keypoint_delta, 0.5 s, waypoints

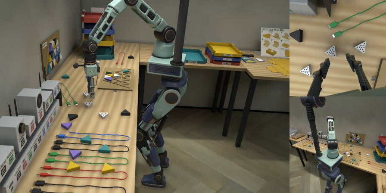R -269 712 1512, 1 100 1, -34 -1 94, 64. Base. Camera 788, 3 43 90, 100 -7 0

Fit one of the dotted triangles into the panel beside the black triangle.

R494528465483499495515500503 B500500500
